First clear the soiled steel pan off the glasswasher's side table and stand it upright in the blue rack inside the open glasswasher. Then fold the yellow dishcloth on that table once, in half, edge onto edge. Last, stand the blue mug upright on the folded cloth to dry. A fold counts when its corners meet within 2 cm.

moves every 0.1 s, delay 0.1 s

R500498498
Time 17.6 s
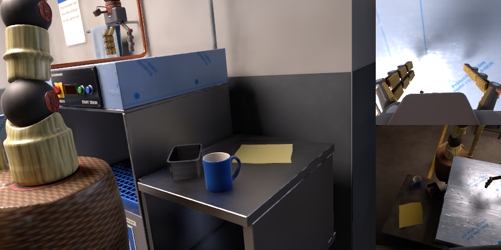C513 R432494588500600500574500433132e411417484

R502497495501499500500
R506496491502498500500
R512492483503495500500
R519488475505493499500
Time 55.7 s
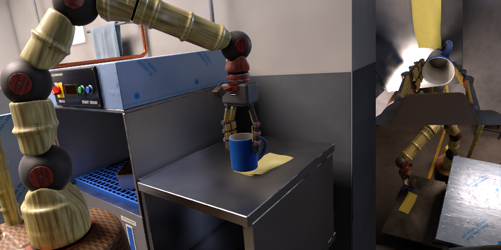C513 R539569475499600498567500426076e441464449

R530498548
R527504543
R523508537
R517513527
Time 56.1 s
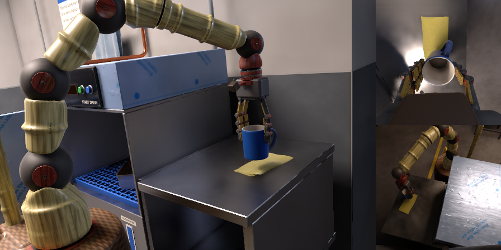C513 R549571490499600498567500426076e454470458

R511516518
R505516509
R501514504
R499509500
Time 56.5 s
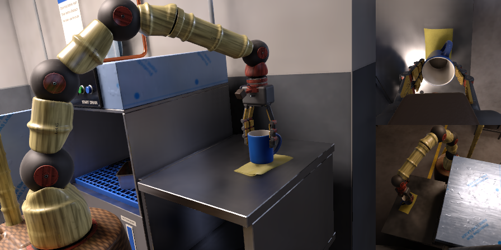C513 R552579496499600499567500426076e459474461

R499506499
R499502499
hold
hold
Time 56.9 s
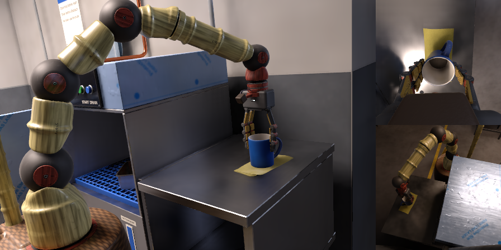C513 R552581495499600499567500426076e460475461

hold
R499497500
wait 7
R498498500500500500532
hold
hold
hold
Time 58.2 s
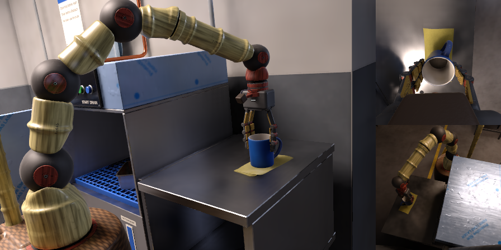C513 R552580495499600499567500426076e460475461

hold
hold
hold
hold
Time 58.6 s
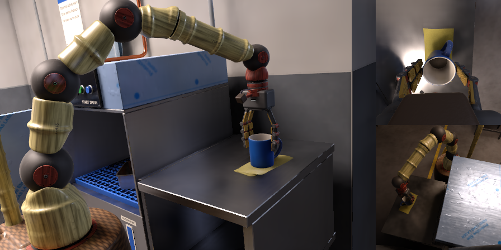C513 R552580495499600499567500426096e460475461

hold
hold
hold
R499495500
R498490500
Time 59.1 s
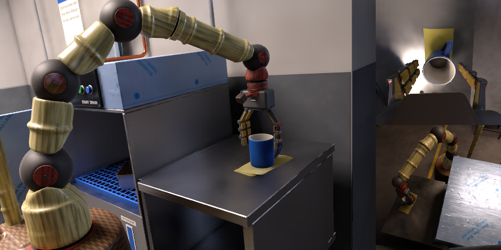C513 R552580495499600499567500426108e460475461

R498481500
R498472500
R496463499
R491460497
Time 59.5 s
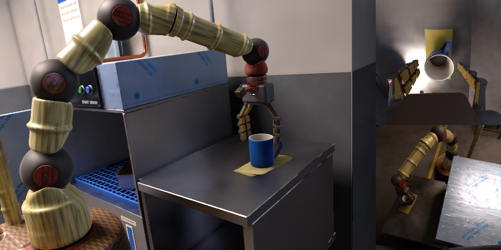C513 R552572496499600499567500426108e457472460

R481460493
R474463491500500500500
R474468491
R479475493
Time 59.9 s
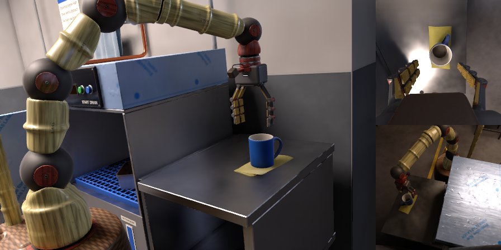C513 R545557493500600500567500426108e446465456

R487484495
R492490497
hold
hold
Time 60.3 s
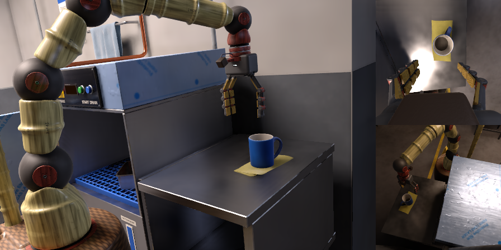C513 R540551491500600499567500426108e443463455

R498498500
hold
hold
hold
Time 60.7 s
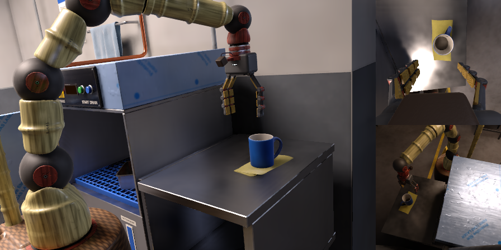C513 R540551491499600499567500426108e443463455

R498498500
hold
hold
R498498500
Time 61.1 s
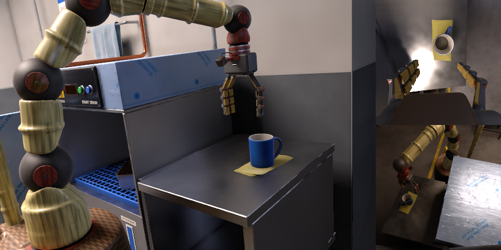C513 R540551491499600499567500426108e443463455

done
